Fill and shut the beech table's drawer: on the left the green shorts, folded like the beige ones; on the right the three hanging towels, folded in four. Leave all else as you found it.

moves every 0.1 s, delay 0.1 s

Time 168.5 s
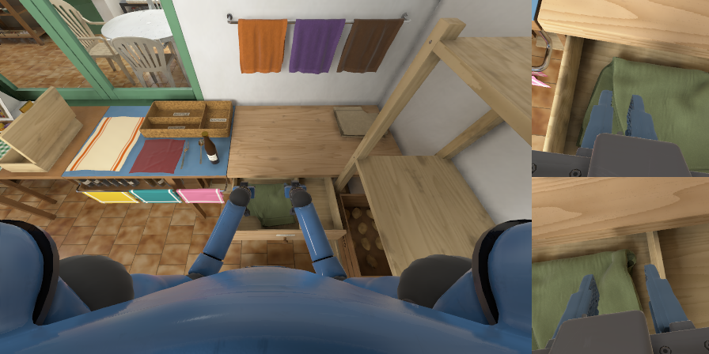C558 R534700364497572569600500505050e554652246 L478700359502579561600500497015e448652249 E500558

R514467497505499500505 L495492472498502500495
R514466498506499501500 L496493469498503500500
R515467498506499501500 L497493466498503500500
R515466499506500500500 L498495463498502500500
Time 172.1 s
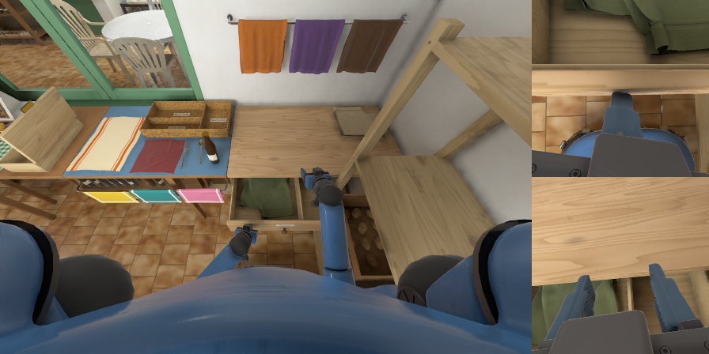C558 R550666363494557582600500508059e555652238 L482725318510584554598500482000e431648225 E500558

L500502533505499499500
L500502532506499499500
L500502532506499499500
L500502533505499499500
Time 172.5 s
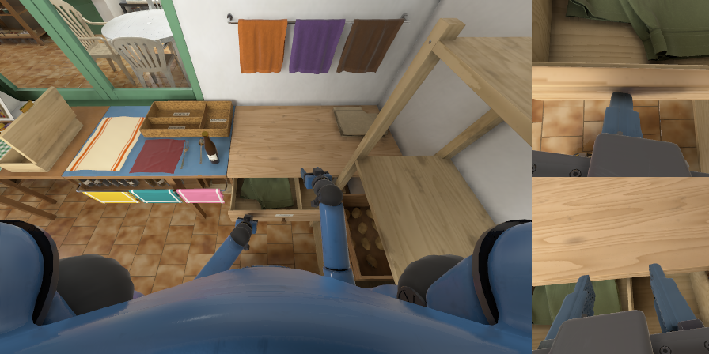C558 R550666363494557582600500508059e555652238 L482725329510580560599500483000e438650230 E500558

L500501533505499499500
L500501533505499499500
L500501533505499499500
L501501533505499500500
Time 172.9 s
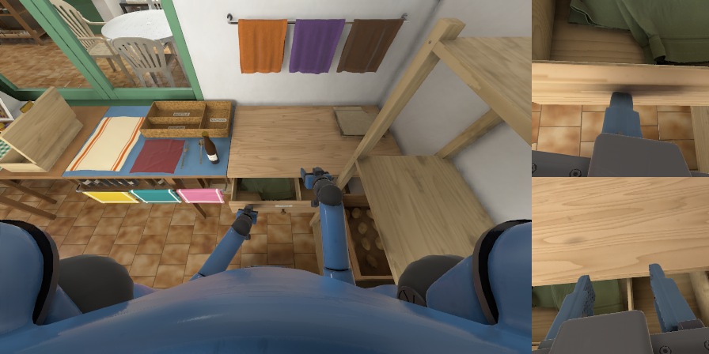C558 R550666363494557582600500508059e555652238 L482725344510574567599500485000e443652238 E500558

L501501533505499500500
L501501533505499499500
L501501533505499499500
L501500533504499499500
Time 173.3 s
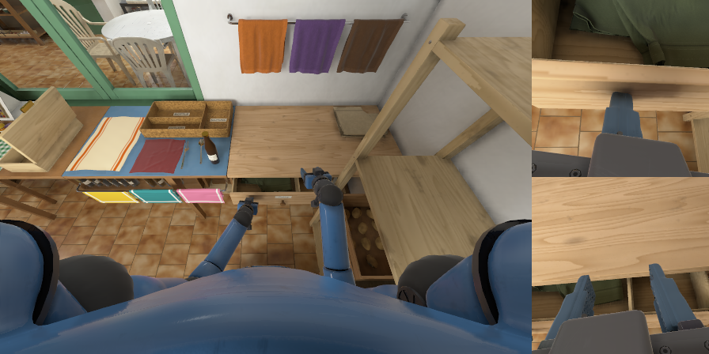C558 R550666363494557582600500508059e555652238 L482726356510569572599500486000e448652247 E500558

L501500532503499499500
L501500533503499499500
L501500532503500500500
L501500529503500500500
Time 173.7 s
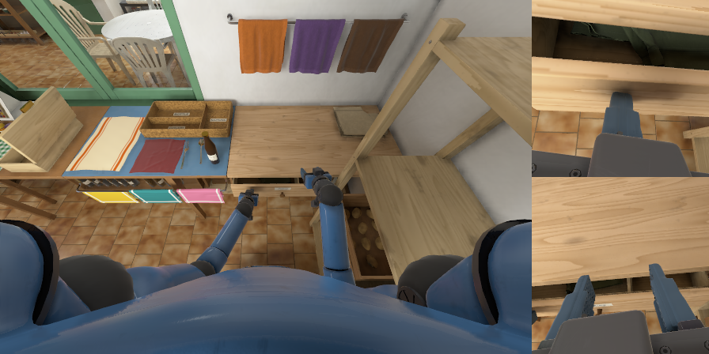C558 R550666363494557582600500508059e555652238 L483726370509565576599500488000e452651258 E500558

L501500526
L501500520502500499500
L502500515
L502500509
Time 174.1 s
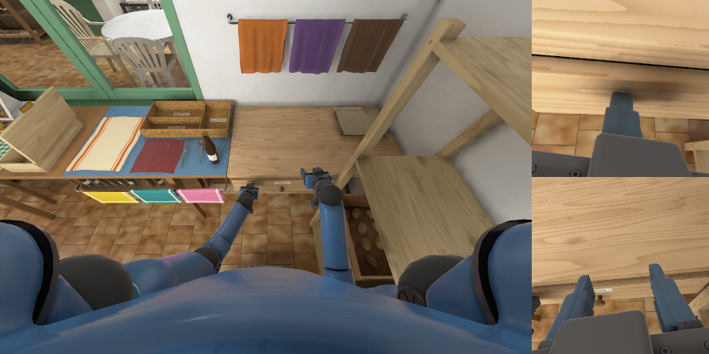C558 R550666363494557582600500508059e555652238 L483726379509562578599500488000e455649267 E500558

L502500505500500500500
hold
hold
L502500506
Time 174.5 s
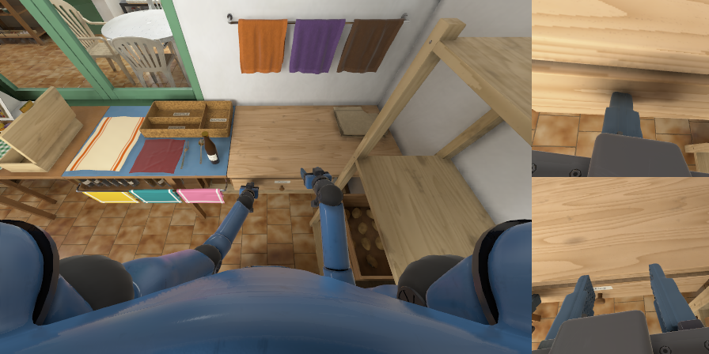C558 R550666363494557582600500508059e555652238 L483726380509562578599500489000e455649269 E500558

L502500508
L502500509
L502500508
hold
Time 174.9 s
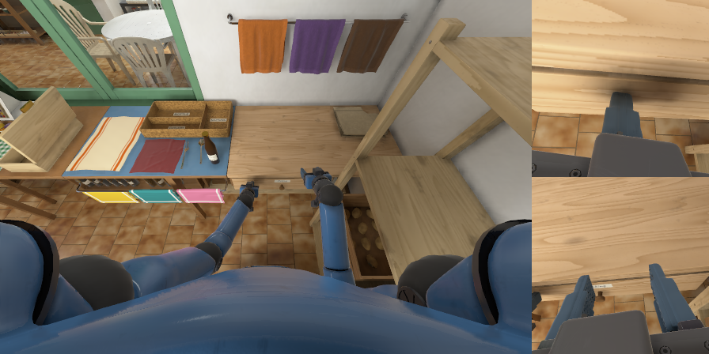C558 R550666363494557582600500508059e555652238 L483726381509562578599500489000e456648271 E500558

hold
hold
R500500500500499500500 L501496497500501500500
R499499499501498501500 L501492490499502500500
R497497498501498501500 L499487480498502500500
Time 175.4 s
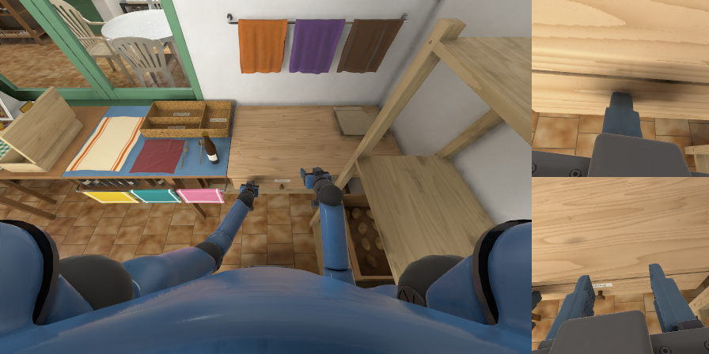C558 R550666363493557582600500509059e555652237 L483725381509562578599500489000e455648270 E500558

R496495497502497500500 L497480474499503500510
R494493498503496500500 L496473475500505500506
R492491499504495501497 L496468481500506500509
R490488502505493502500 L495464488502506499500
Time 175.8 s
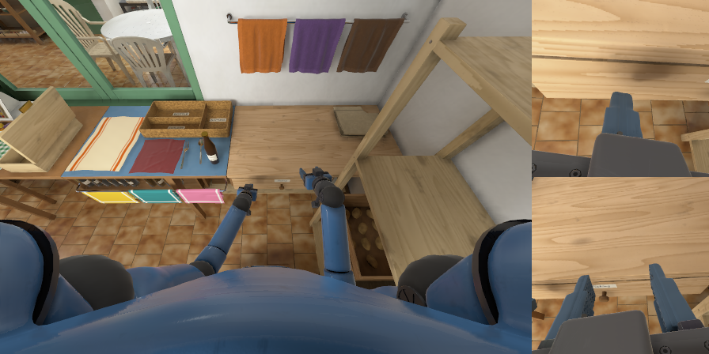C558 R548664362489555583599500513059e555652236 L482717371513563576599500484000e450651256 E500558

R488487505506491502500 L493461493504507499500
R486485506506490501500 L490457496505508499500
R484484505506490501495 L488455498505509499510
R483483505507490502500 L487455499505509499500
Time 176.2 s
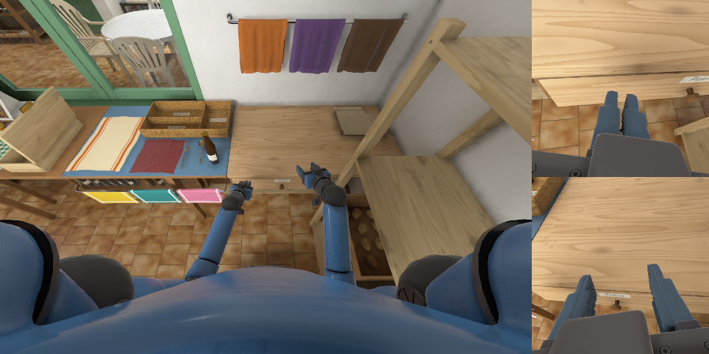C558 R543658363477547585597501526056e554652236 L478699367522560577596500473008e447652245 E500558

R484484505507491503500 L487456500505508498505
R485485505506491503500 L489457502506508497500
R485486505505491504497 L491459504507509495505
R485487505505492505500 L492460505507509493500
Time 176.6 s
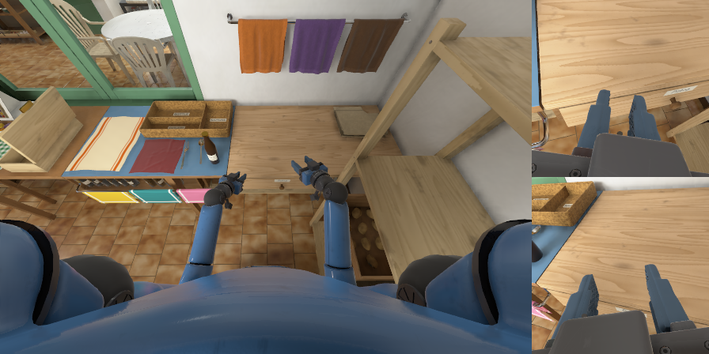C558 R536651366463538585592501539051e555652239 L473679367534553578592499461023e447652242 E500558

R485488505504492506500 L491460505508508491506
R485487505504492507500 L491460505509508491500
R486487506504493507500 L492461505508509491505
R486488506504493507500 L492461505508509491500
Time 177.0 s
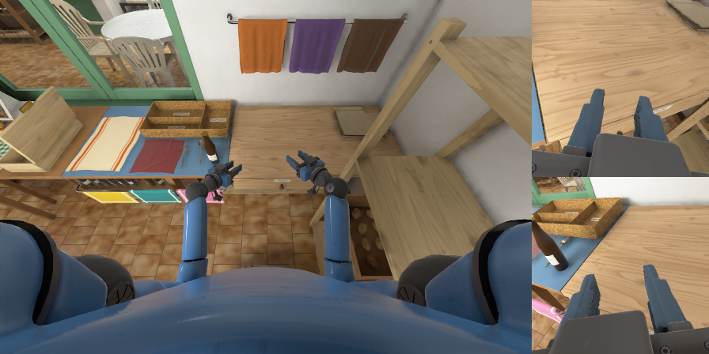C558 R529646368450528582586506551048e555652243 L469662369550538578586494449034e447652245 E500558

R486488506504492506497 L492463506508508491504
R487490505504493506500 L493467507508508491500
R489491505504494505500 L494472506507507492500
R492494503503496504500 L495479505505505495500
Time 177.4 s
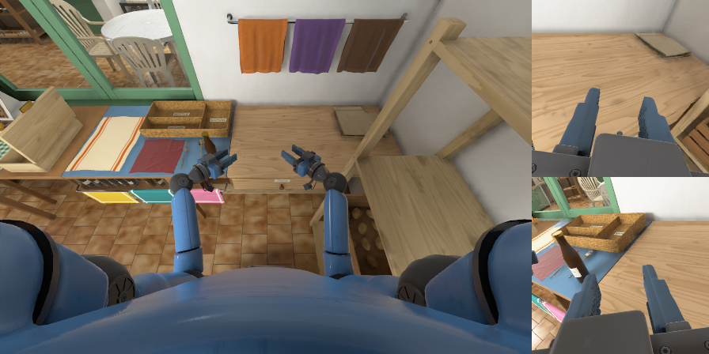C558 R523641371439518577579510560045e555652249 L466646372564521574577490437043e445652252 E500558

R495495502502497503500 L496485504503503497500
L499492501
L500498500501500499503
hold
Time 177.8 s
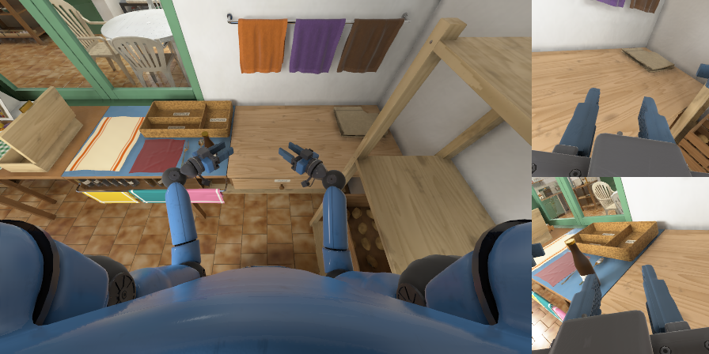C558 R520639372435513575576512564045e555652251 L464639373569514571573489432043e444651257 E500558

hold
R499500500
hold
hold
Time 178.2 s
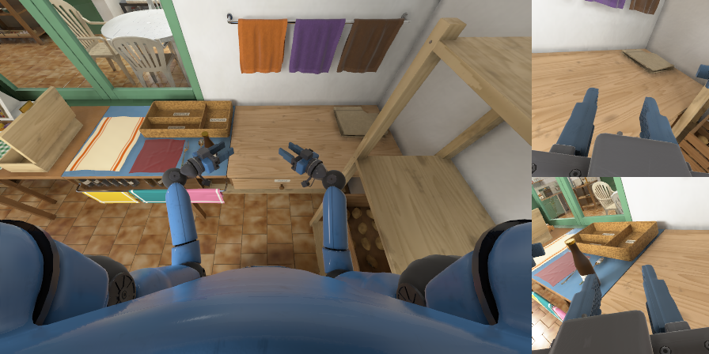C558 R520639372435513575576512564045e555652251 L464639373569513572573489432046e444651257 E500558

hold
R500497500 L500497500
R500492500e500492500 L500491500e500492501
R500484500e500483500 L500484500e500483500
R500478499e500479500 L500478499e500479501
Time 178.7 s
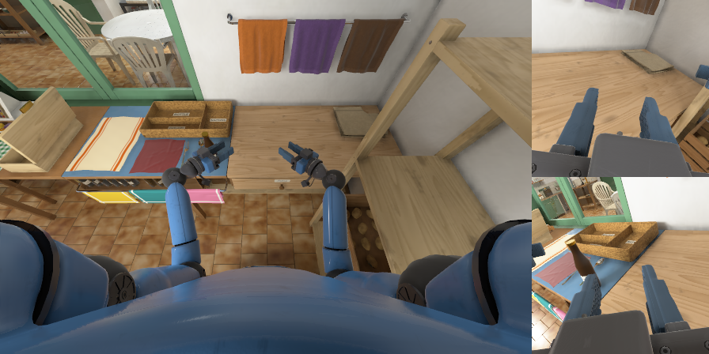C558 R520638372435513575576512564045e555651251 L464638373569513572573489432046e444650257 E500558

R500474499e500480502 L500474499e499480502
R500476499e500480501 L500476500e499480502
R501479500e500480501 L500479500e500480501
R500481500e500480500 L500481500e500480500
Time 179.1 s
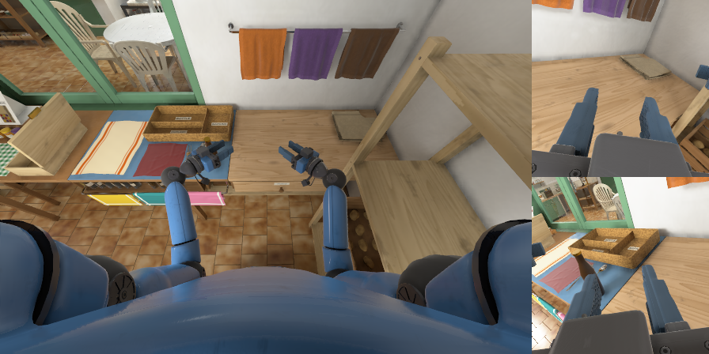C558 R520637372435513575576512564045e555652252 L464637373569513572573489432046e444651257 E500558

R500481500e500480500 L500481500e500480500
R500482500e500480500 L500482500e500480500
R500485500e500480499 L500485499e500480499
R500492500e500486499 L500492499e500486499
